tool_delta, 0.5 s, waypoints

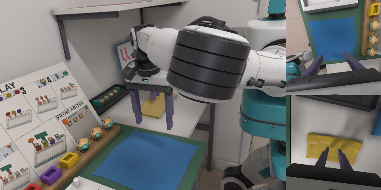R 25 414 934, 0 100 0, 41 0 91, 39. L 7 343 576, 4 100 8, -90 0 44, 90. Base. Camera 459, -3 40 92, 100 8 0

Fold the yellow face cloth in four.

R501496530500500497500 B500500500
